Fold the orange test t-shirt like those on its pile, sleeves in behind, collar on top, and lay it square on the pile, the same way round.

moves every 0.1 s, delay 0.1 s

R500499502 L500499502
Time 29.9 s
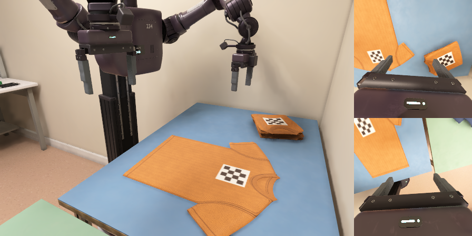C522 R462529379500600500435500424110e395445412 L564548458500600500566500575110e552459530

R499499502
R498499501500501500500
R495500499500502499500 L499500501
R492500498500504498500
R489501497500505497500
R486503496501506497500e488505501
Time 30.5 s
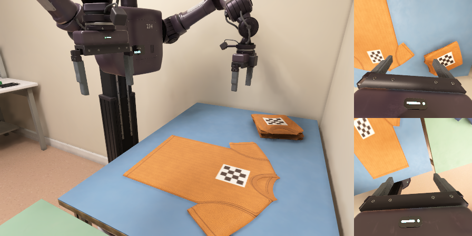C522 R460529377502600501432502427110e393447412 L564548458500600500566500575110e552459530

R485504497502507497500e487505502
R484506498502508496500e483510501
R484509499502508495500e480514500
R484511500503508495500e479517499 L500499502
R486514503504509494500e479520499
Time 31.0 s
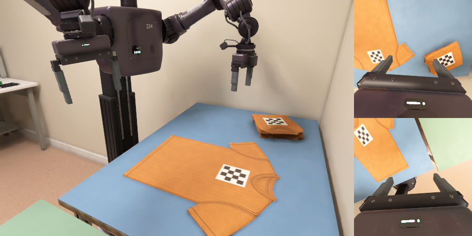C522 R452533375510599504423510438110e382452413 L564548458500600500566500575110e552459530

R489518506505509493500
R493520509506508493500
R499522514508507493500
R505524518508505493500
R512526523508504492500e490537493
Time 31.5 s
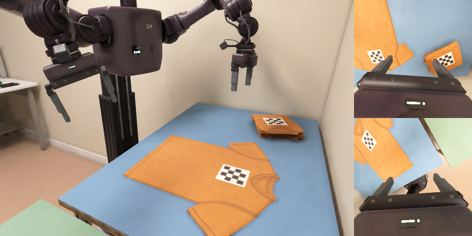C522 R448544379525596513417528452110e370467413 L564548458500600500566500575110e552459530

R519525527509502492500e494542490
R526523532509500493500e500543487
R531521537509498493500e507543486
R536517542509495493500e513542484
R540513546508493494500e519540483
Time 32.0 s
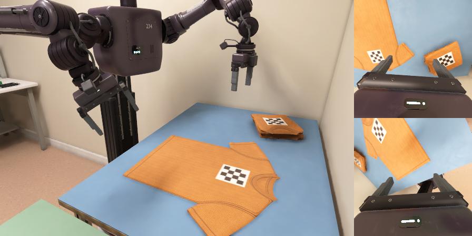C522 R462557396538588529422547459110e367488408 L564548458500600500566500575110e552459530

R541509549507491495500e526536481
R541505552505489495500e532531481
R538502554503488496500e535523482
R533500555502487497500e540516482
R528498554500485498500e544511483
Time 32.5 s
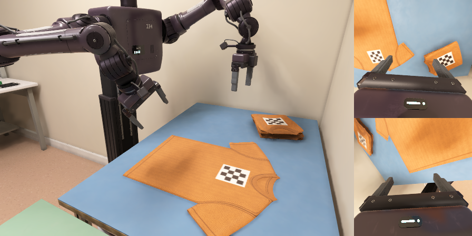C522 R484561423537581546435558451110e381505398 L564548458500600500566500575110e552459530

R522498552497485500500e547503484
R515499549495485500500e546497487
R509501545494485501500e544492490
R504503539492485502500e546485492
R499505532490486502500e543481495
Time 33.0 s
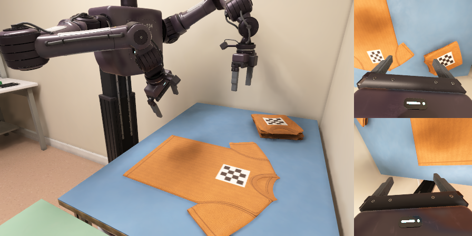C522 R493562450523585548452553430110e405505391 L564548458500600500566500575110e552459530

R495506526489487502500e540479498
R492508518488489503500e537476500
R490509511488490503500e533473504
R489509505487491503500e529472504
R488509501487492503500e527473507
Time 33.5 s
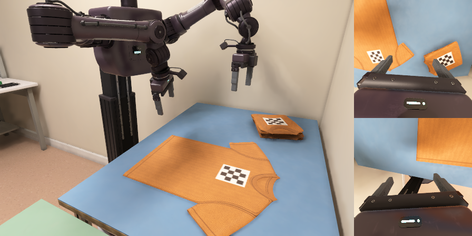C522 R490566460509594532468533411110e427493390 L564548458500600500566500575110e552459530

R488509497488493503500e523476508
R489507493489494502500e518477509
R490506491489495502500e516479508
R491505490490496502500e514483508
R493503490492497501500e510485508
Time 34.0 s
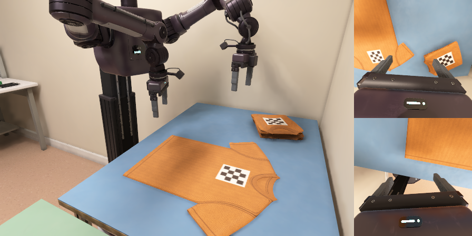C522 R484571456502599510478511403110e438479395 L564548458500600500566500575110e552459530

R494502491493498501500e508486507
R495502494495498501500e507490506
R496501496497499501500e504494504
R498500498498500500500
R499499500
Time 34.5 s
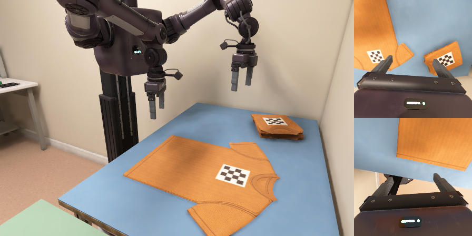C522 R482572452500600500481500402110e442473398 L564548458500600500566500575110e552459530

hold
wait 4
R499499502
hold
hold
hold
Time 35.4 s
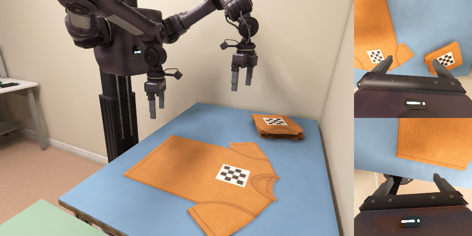C522 R482572453500600500481500402110e443472398 L564548458500600500566500575110e552459530

B502499498
B508495491
B517490480
R499501497 B527484469
B535478460
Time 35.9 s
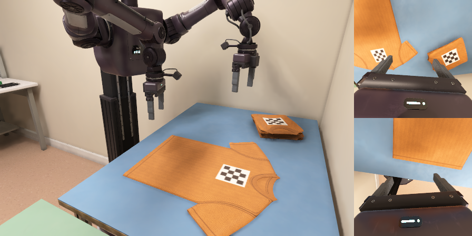C522 R481572447500600499477499403110e441472394 L564548449500600499569500573110e554459523

B540475455
B541474452
B540474453
B536477457
B531481464
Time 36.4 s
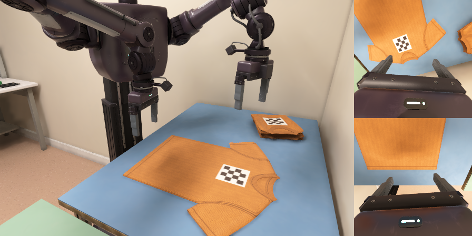C522 R474572414500600500460500408110e426472372 L556548402500600500580500560110e559459480

B523486473
B513492485
hold
hold
hold
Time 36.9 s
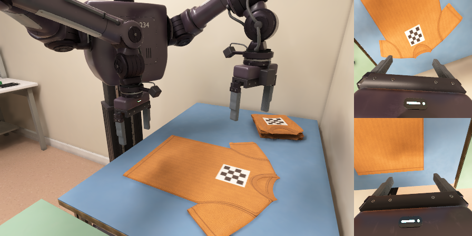C522 R469572402500600500454500411110e417472362 L550548385500600500584499554110e559459458

hold
hold
hold
hold
hold
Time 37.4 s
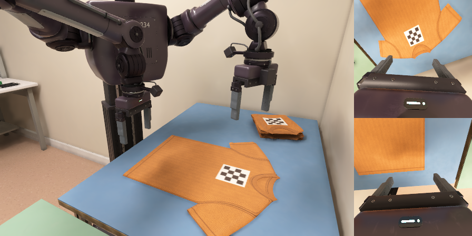C522 R469572403500600500454500411110e417473362 L551548385500600500584500554110e559459458

hold
hold
L500501499500503500500
R499501501500500500493 L500504497500508500493
R499503501 L501507495500515500500
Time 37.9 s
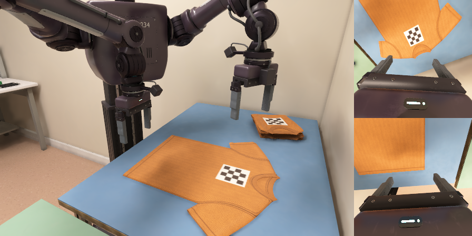C522 R469572403500600500454500411110e417472362 L551548385500600500586500551110e559459458

R499504502500500500486 L501509492500522500486
R500505503 L502512490500527500500
R500506503500500500480 L503515489500531500494e495510485
R499508503 L503516489499532500500e496512485
R499509504500500500494 L502516489499532500494e497514486
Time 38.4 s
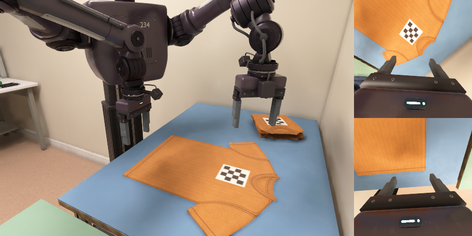C522 R469575404500600500454500411090e418474361 L552555380500600500600500506090e557461452

R499510504 L503516490499532499500e496514485
R499509504500500500495 L502516491500532499495e496516485
R499509504 L502517491500531500500e497519486
R500510504500500500495 L501517491500530500495e496517487
R500510504 L501517492500530500500e496516489
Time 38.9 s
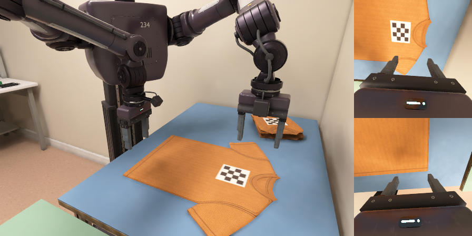C522 R469581406500600500454500411074e421477361 L554565374500600500586500448074e555469446

R499509504499500500496 L502517493499530500496e496516489
R499509504 L501518494500530500500e496517490
R499510505500500500496 L500518495500530500496e495517489
R499510504 L500518495499529500500e496518490
R500509504500500499497 L501518495499529500497e495515491
